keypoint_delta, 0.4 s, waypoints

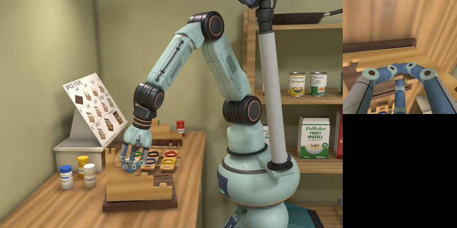R -150 448 1121, -29 96 2, -85 -27 44, 2, tips 0 -5 146, 5 3 145, -13 8 147. Base. Camera 1445, -1 23 97, 100 3 0

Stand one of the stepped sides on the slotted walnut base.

R500502500521507489479493511t500523484i472484475m531482476 B500500500
